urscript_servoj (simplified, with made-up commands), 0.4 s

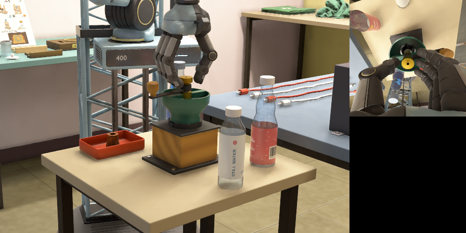R joints 52 62 87 104 117 -80 -47, 700 0 1033, 1 1 -100, 10 -100 -1, 42, tips 0 -34 176, 30 31 178, 0 31 178, -30 30 178. Torso joints 495. Camera 2004 -420 1318, -92 28 -27, 28 96 1
servoj([0.9025, 1.0851, 1.5108, 1.8090, 2.0343, -1.4002, -0.8128])
rq_move(185)
set_thumb([0.000, -0.034, 0.176])
set_index([0.030, 0.031, 0.178])
set_middle([0.000, 0.031, 0.178])
set_ring([-0.030, 0.030, 0.178])
set_torso([0.495])

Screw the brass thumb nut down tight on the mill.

servoj([0.9066, 1.1748, 1.5916, 1.8091, 1.9586, -1.4890, -1.4899])
set_index([0.030, 0.030, 0.177])
set_middle([0.000, 0.032, 0.178])
set_ring([-0.030, 0.031, 0.178])
set_torso([0.494])
